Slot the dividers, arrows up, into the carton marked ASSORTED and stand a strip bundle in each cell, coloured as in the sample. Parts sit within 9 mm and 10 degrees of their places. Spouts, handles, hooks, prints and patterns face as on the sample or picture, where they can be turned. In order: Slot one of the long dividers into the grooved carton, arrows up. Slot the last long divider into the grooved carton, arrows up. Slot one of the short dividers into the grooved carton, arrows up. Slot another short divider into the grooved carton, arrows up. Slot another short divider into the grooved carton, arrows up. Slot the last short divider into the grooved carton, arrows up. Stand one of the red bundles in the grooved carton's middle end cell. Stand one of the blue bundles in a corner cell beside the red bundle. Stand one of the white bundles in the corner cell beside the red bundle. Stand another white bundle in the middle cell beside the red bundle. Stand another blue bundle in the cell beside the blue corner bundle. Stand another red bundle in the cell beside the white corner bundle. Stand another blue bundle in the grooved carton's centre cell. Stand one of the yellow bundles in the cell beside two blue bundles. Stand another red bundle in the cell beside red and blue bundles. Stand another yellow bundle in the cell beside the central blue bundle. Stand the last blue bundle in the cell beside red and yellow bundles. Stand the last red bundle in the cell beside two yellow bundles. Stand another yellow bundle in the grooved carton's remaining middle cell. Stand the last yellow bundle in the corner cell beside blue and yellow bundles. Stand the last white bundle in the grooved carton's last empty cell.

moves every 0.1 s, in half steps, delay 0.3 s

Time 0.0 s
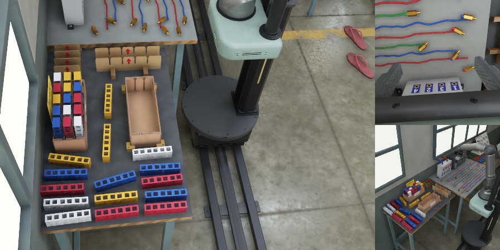C554 R478749608500600500513500401110e565664603

hold
B500504500
B500513500
B500526500
B500538500
B500548500
B500555501
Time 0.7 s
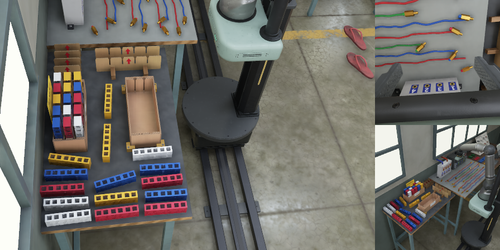C554 R479749602500600500513500401110e565664597

B499560501
B499562500
B500561500
B500556500
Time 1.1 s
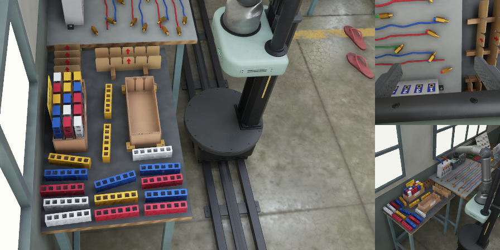C554 R482749579500600500513500401110e569664574

B500549500
B500540500
B500530501
B500518501
